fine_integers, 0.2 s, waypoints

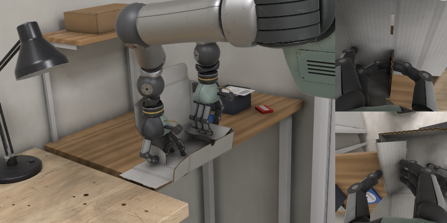R 543 -166 68, 5 -7 -100, 2 100 -7, 41, tips 0 -31 145, 23 27 146, 0 28 147, -23 28 146. L 586 27 10, 0 -5 -100, 4 100 -5, 0, tips 0 10 127, 23 -80 144, 0 -5 130, -23 -80 144. Base. Camera -353 1012 616, 64 -70 -32, -75 -66 -6
54313,-16626,6767,209,30892,-1124,4116,0,-3068,14492,2303,2711,14648,0,2818,14670,-2303,2802,14641,58617,2730,1027,701,31359,-847,0,0,1022,12707,2303,-8019,14368,0,-535,12966,-2303,-8047,14360,0,0,0

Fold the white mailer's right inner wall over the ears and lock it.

54418,-16882,5847,192,30898,-1094,3969,0,-2893,14485,2303,2604,14645,0,2832,14676,-2303,2761,14635,58373,2667,-63,701,31456,-562,0,0,-486,11810,2303,-7804,14476,0,1929,11020,-2303,-7811,14475,4,1,0
